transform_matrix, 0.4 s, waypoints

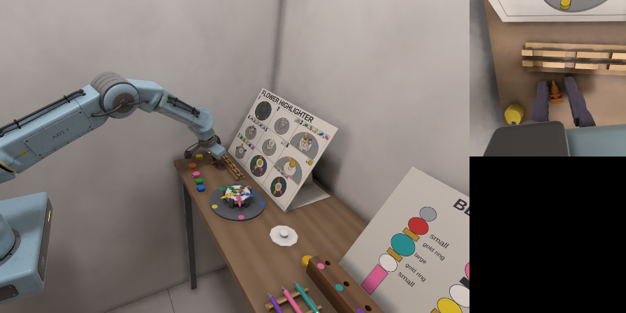R 757 225 16, 34 8 -94, 24 -97 0, 23. Base. Camera 403 -667 596, 38 77 -51, 90 -43 3
matrix: 0.911 0.239 0.336 0.757 0.224 -0.971 0.082 0.225 0.346 0.000 -0.938 0.016; gripper: 0.023
base: 0.000 0.000 0.000

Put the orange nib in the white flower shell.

matrix: 0.912 0.235 0.337 0.758 0.220 -0.972 0.081 0.220 0.347 0.000 -0.938 0.016; gripper: 0.019
